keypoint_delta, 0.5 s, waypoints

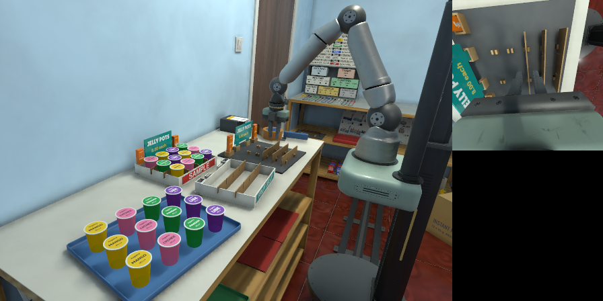R 233 398 1275, 0 100 0, 84 0 -54, 22. Base. Camera 1262, 1 35 94, 100 -4 0

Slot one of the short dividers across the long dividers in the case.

R501557500500500501499500500 B500500500
